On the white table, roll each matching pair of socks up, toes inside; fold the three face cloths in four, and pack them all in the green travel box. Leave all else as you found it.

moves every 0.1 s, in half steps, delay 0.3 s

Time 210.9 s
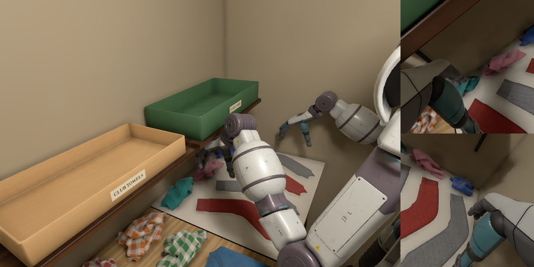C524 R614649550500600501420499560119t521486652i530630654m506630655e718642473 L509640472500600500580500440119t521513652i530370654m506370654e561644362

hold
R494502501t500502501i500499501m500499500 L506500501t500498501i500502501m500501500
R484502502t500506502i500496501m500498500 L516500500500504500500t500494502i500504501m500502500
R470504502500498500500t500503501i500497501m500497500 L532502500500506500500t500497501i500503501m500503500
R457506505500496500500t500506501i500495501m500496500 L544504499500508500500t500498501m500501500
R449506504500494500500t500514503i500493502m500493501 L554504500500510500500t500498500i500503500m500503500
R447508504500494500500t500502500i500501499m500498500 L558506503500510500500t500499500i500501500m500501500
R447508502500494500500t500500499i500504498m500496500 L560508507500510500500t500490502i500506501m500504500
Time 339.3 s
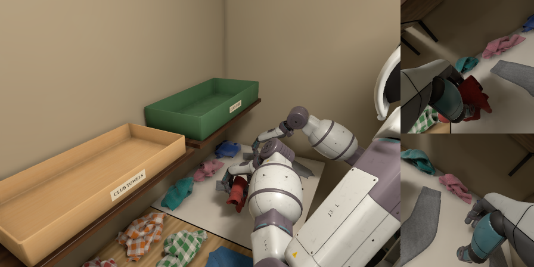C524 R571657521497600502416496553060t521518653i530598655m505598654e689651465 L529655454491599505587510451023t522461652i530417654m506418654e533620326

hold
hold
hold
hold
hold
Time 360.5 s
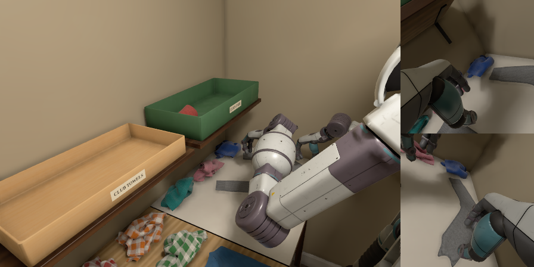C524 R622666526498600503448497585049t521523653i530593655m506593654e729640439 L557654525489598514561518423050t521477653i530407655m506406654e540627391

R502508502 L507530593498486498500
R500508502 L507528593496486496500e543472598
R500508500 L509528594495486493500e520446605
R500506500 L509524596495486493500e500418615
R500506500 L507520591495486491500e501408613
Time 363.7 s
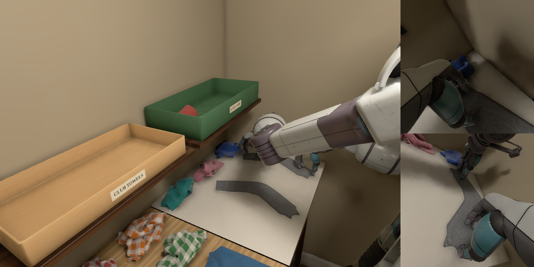C524 R623677526498600503449497586049t521523653i530593655m506593654e730640434 L563678571497600503580504440050t521477653i530407655m506406654e555600443

R500502500
R500504500 L500504500
R500506500
R500506500 L500506500
R500506500 L500504500
Rt501500500 L500508500
hold
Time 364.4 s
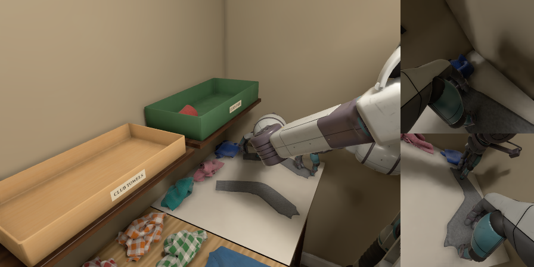C524 R623678526498600503449497586049t521523653i530593655m506593654e730640434 L563678571497600503580504440050t521477653i530407655m506406654e556600443

R500504502 L498506502t500501500
hold
Ri500499500
Lt500501500
hold
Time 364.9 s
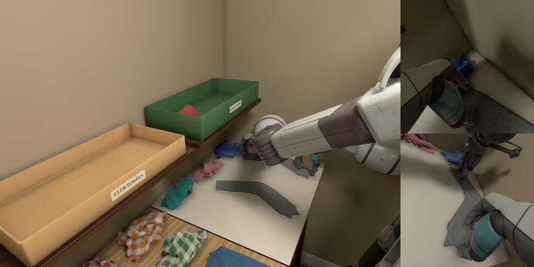C524 R623678526498600503449497586049t521523653i530593655m506593654e730640435 L563679571497600503580504440050t521477653i530407655m506406654e556600444

Lt500502500
Rt501502500i500498500m499498500 L500506500t500501500
R498504502t501505499i500496499m500499500 L500506498t501495500i500504500m500502500
R498504504t501511499i500493499m500497500 L502504498t501489499i500507499m500504499
R497504506t501515497i500491498m500496499 L502504498t501486498i500509499m500505499
R497504506t501513498i500492499 L502504498t501487498i500508499m500505499
R497504506t501509498i500493499m500495499 L500504498t501490498i500506499m500505499
R498502504t500505500 L502504498t500493499i500505499m500505500
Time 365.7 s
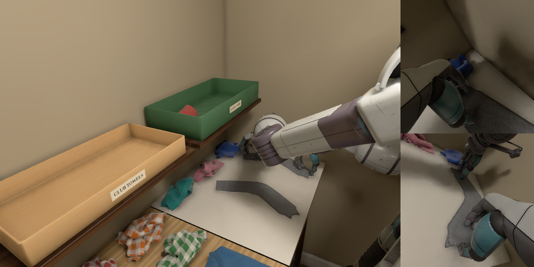C524 R623678527498600503449497586036t522532652i530586654m506590654e729640435 L563679571498600503580503440037t522469652i530413654m506410654e556601443

R498502504t500504500i500496500m500496500 L502502496t500495499i500504499m500504500
R498504504t500504500i500496500m500497500 L504502496t500495500i500504500m500504500
R498504504t500504499i500495499m500496500 L502504498t500496500i500504500m500504500
R498504504t500504499i500495499m500496500 L502506498t500496500
Rt500504499m500496500 L502506498t500495499i500504499m500504499
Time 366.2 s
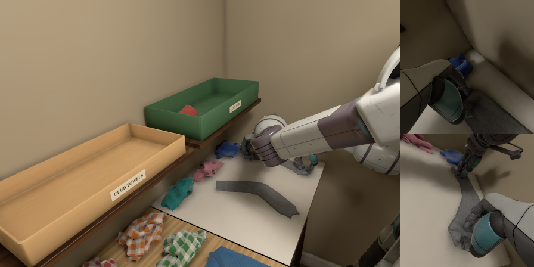C524 R622679528498600503449496586019t522542651i530579653m506584653e729640436 L564679570497600503580504440020t522459650i530421653m506417653e556601443

R498504504i500497500 L502506496t501495499i500504499
Rt500503500i500497500m500498500 L502506496m500503500
R498504504i500497500m500498500 L502504498i500503500m500502500
R498504504t500502500m500498500 L502504498t500497499m500502500
R498504504t500503500i500497500m500497501 L502506498t500497500i500502500m500502500
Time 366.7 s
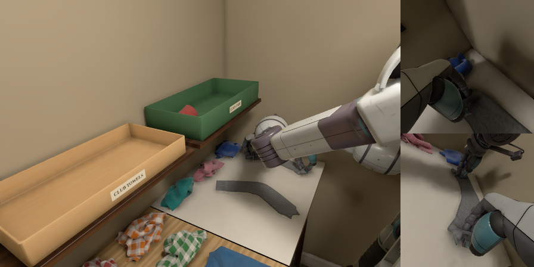C524 R622679529498600503449496586009t523547650i530574652m506579653e728641436 L565679569497600503580504440009t522453650i530426652m506422652e556602442

R498504504 L502506496i500502500m500502500
R498504504t500503500i500498500 L502506496t500497500m500502500
R498504504t500504499i500497500m500498500 L504506496i500502500m500502500
R498504504t500505499m500498500 Lt500498500i500503500m500503500
R498504504i500496500m500498500 L504506498498500500500t500498500
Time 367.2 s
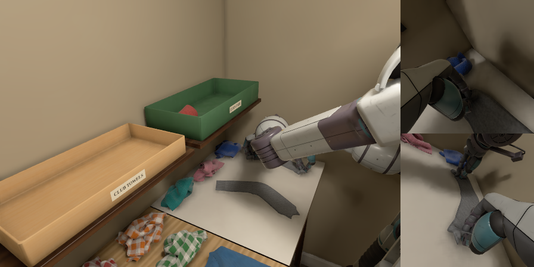C524 R621679529498600503449496586004t523548651i530570652m506575653e728641437 L566680569497600503580504440003t523450650i530429652m506424653e556602442

R498504504t500506498i500496499m500498500 L502506496i500503499
R497504506t500507498m500498500 L504508496t500496499i500504499m500502500
Ri500496499m500498500 Lm500502500
L502506498
Rm500498500 Li500505499m500502500
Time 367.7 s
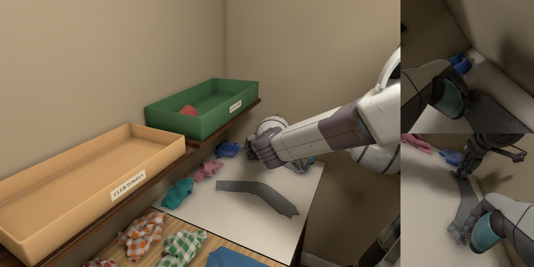C524 R621678530498600503449496586002t522548651i530569653m506573653e727641438 L567680568497600503580504440000t523449650i530429653m506427653e556602442

Rt500508498i500495499 Lt500496499
hold
Rm500498499 Lt500495499m500501500
Rt500510497i499495498m500497499 Li500506499m500501500
hold
Ri500494498 Lt500494498i500506498m500502500
R500504502i500494498 L500506500i500507498
R500494502 L502496496500500500500
R498482500 L505482493502500502500
R494462499 L505462489504500504500t501493498m500501500
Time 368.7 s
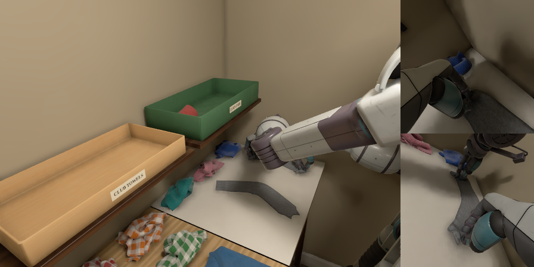C524 R621678530498600503449496586001t522548652i530568654m506571653e727641438 L567679568497600503580504440000t522449651i530430654m506431653e556603442

R489448495 L506446485504500504500
R487442490 L503444478503500506500m500501500e465488486
R486444484 L497446475503500506500t501492497i499507497m500502499e462488483
R482444478 L491446471505500509500e458488479
R477444473 L486446466505500509500
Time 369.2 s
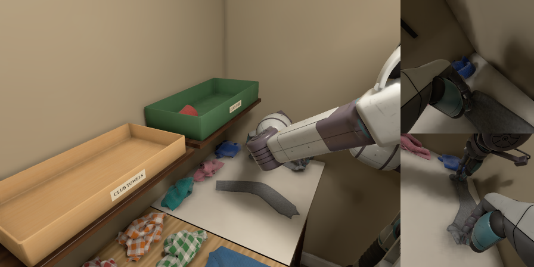C524 R619669530498600503449496586000t522549652i530569654m506570653e725643441 L568670565493600506579509440000t522449651i530431654m506432653e550602439

R476452467 L482454462505500507500t501492498
R474462463 L479464459504500504500
R470474460e488506515 L475474457
R469482458e502500530 L475482455i500509497
R471490454e500500520 L471490452m500501500
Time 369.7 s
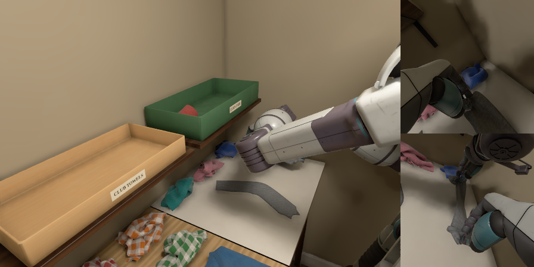C524 R613656522498600503449496586000t522549652i530569654m506570653e719645442 L564657557487599511579517441000t522448651i530430654m506433653e540600431

R470492448 L470492450
R466492444e479508489 L466492446e459496453
R465492441e484506500 L464492443e460494451
R468494444e490502513 L464496445e462494449
R470500446e488504501 L468500446e466500448
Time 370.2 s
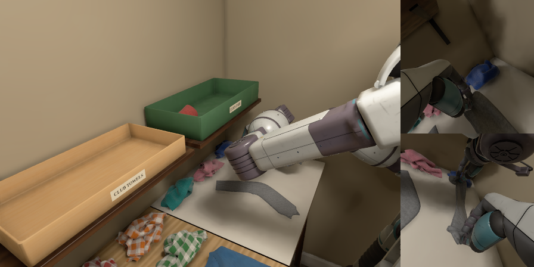C524 R606653511498600503450496586000t522549652i530569654m506570653e717646444 L556653545486598511578517441000t522448651i530430654m506433653e530600420

R470502448e481506490 L470502448e468500448
R470504448e482506500 L470504446e470500448
R470504448e488504517 L468506446
R470506450e487504511 L468508446
R472510450e481506492 L470510448
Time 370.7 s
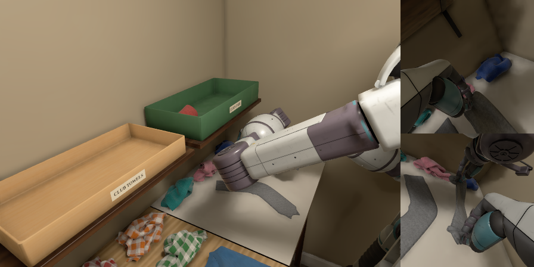C524 R598653497498600503450496586000t522549652i530569654m506570653e713648444 L548653531486598511578517440000t522448651i530430654m506433653e521599407

R471510452e484506500 L472512448
R477510459e488504515 L477512455
R481506472e493502523 L481506470
R492508485 L492508485
R498502496
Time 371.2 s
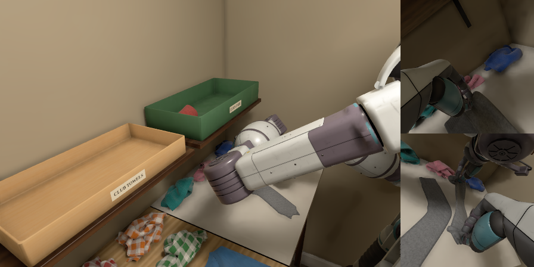C524 R591654485498600504449496586000t522549652i530569654m506570653e709649446 L541655518486598511578518441000t522448651i530430654m506433653e515599394

hold
hold
hold
hold
L500500500
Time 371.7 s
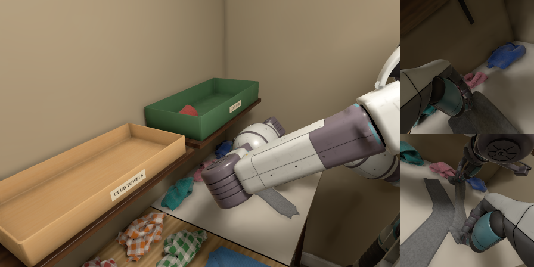C524 R590655483498600503449496586000t522549652i530569654m506570653e709649447 L540656516486599511579517441000t522448651i530430654m506433653e514599392

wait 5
R496506496 L494504497
R491512493 L489510493498500500500
R486518486 L483518488498500498500
R480520484 L480522485498500498500
R480524480 L476526483498500496500
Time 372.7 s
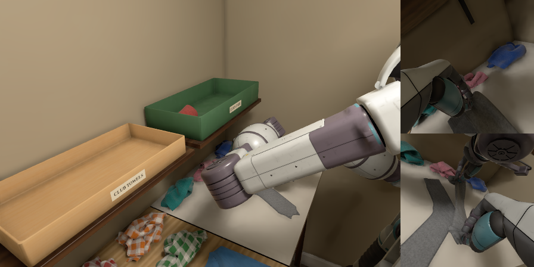C524 R589656482498600503449497586000t522549652i530569654m506570653e709649447 L538657516486599510579517440000t522448651i530430654m506433653e514599391

R481524478e493502493 L474526483
R482524478e496502514 L474526485496500496500
R482524480e496502520 L476524485496500496500
R484526480e495502524 L476526485496500496500
R482526478e495502511 L476524485496500496500
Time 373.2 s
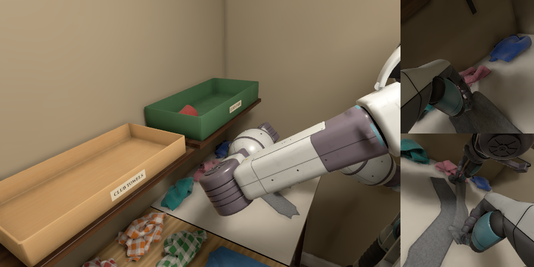C524 R584662477498600503450496586000t522549652i530569654m506570653e706650445 L533662512489599508579514440000t522448651i530430654m506433653e513599386

R484526478e494502501 L478524483496500496500
R484526478 L480524482496500496500
R489524477 L482528478496500496500
R491524473 L486526478496500496500
R495524471 L491524477496500496500e496496479
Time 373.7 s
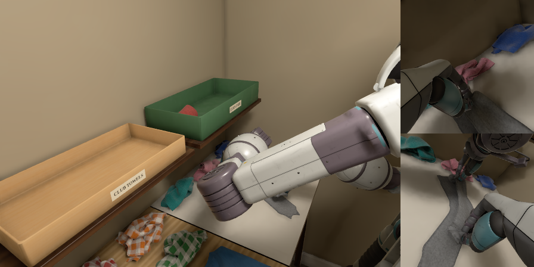C524 R580669472498600503449497586000t522549652i530569654m506570653e705650447 L527669507493600505579508440000t522448651i530430654m506433653e511600381

R499524472 L493524475496500496500
R501520476e508498501 L494520479498500496500
R502516480e506498515 L500518484
R501508490e502500516 L501510490
hold
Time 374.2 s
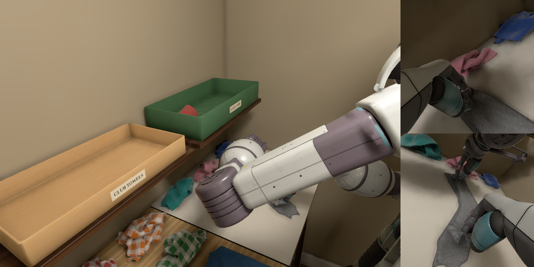C524 R579675465498600503449497586000t522549652i530569654m506570653e705650444 L525675502497600502580504440000t522448651i530430654m506433653e511600376

L500504498498500500500
hold
hold
hold
L500504500
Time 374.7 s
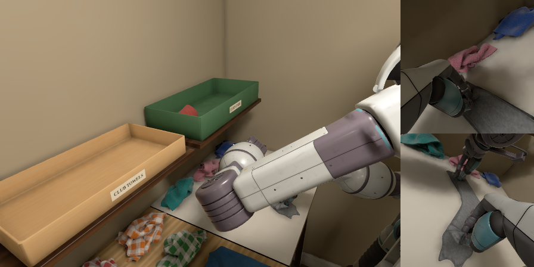C524 R579676464498600503449496586000t522549652i530569654m506570653e706650446 L525676500497600502580503440000t522448651i530430654m506433653e511600375

L500506502
L500508500
L500508500
L500506500
hold
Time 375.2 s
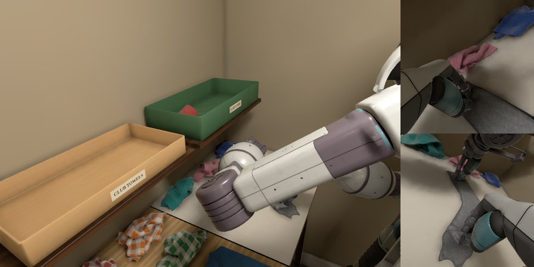C524 R579676464498600503449497586000t522549652i530569654m506570653e706650446 L525677501497600502580503440000t522448651i530430654m506433653e511601375

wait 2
Lt501493498
L498500502t500499500i499505499m500499501
L496500504t500507501i499499500m500495501
L494502503t499510501i500496500m500493501
L494502503t500509501i500496500m500495501
L494500503t500511502i500493501m500494501
